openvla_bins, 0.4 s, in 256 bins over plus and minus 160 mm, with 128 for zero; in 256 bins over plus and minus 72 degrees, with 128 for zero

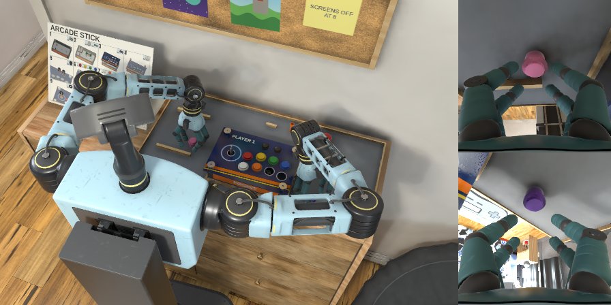R 264 133 1329, 22 84 49, 89 -38 26, 43, tips 19 -30 131, 19 30 131, -19 30 131, -19 -30 131. L -132 -32 1499, -9 75 65, 91 33 -26, 42, tips 18 29 131, 19 -29 132, -19 -24 130, -19 24 131. Base. Camera 1227, -1 -59 -81

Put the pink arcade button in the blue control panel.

128 123 122 128 128 128 108 128 126 128 128 130 128 128 130 128 128 126 128 127 123 122 128 128 128 99 128 130 128 128 126 128 128 125 128 128 131 128 128 128 128
